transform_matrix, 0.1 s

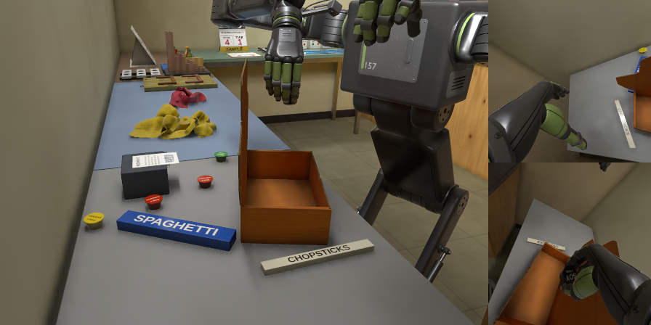R 399 -38 266, -2 0 -100, 71 71 -2, 28, tips 15 24 124, 21 67 125, 4 67 125, -12 61 122, -27 63 109. L 507 236 418, 0 0 -100, -100 0 0, 96, tips 15 12 123, 21 -106 124, 4 -106 125, -13 -107 122, -28 -104 102. Base. Camera 964 507 454, -57 -71 -41, -78 62 0
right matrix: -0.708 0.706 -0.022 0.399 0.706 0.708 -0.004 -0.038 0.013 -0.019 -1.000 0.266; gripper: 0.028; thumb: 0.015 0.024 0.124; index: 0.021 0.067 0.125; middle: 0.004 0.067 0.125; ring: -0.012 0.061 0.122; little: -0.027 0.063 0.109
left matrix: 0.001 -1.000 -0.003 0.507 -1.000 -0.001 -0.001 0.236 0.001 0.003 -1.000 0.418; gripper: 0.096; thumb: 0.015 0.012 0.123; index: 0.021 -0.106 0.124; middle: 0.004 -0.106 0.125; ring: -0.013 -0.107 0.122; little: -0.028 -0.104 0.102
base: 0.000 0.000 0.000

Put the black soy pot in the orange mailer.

right matrix: -0.623 0.782 -0.030 0.402 0.782 0.623 -0.009 -0.043 0.011 -0.029 -1.000 0.213; gripper: 0.013; thumb: 0.016 0.034 0.122; index: 0.021 0.060 0.124; middle: 0.004 0.064 0.124
left matrix: 0.001 -1.000 -0.003 0.506 -1.000 -0.001 -0.001 0.235 0.001 0.003 -1.000 0.419
